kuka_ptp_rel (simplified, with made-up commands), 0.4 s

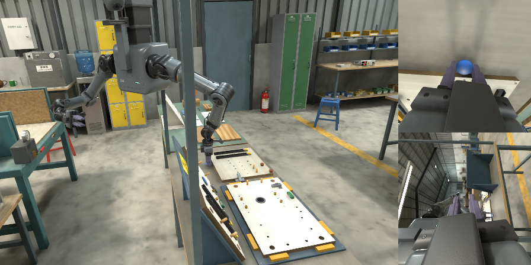R joints 7 44 -19 111 -56 34 110, 380 -85 367, 0 100 -1, 20 0 -98, 24. L joints -24 72 -97 108 37 -32 23, -137 376 22, 0 0 -100, -75 -67 0, 40. Torso joints 612. Base. Camera 1062 1237 821, -73 -57 -37, -60 80 -4

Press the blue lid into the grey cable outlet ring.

R: PTP_REL {A1 -0.06, A2 0.10, A3 0.09, A4 0.04, A5 -0.02, A6 0.06, A7 0.03}
L: PTP_REL {A1 -0.01, A2 13.08, A3 -0.79, A4 8.01, A5 -1.06, A6 5.47, A7 -7.27}
L: GRIP(30.1)
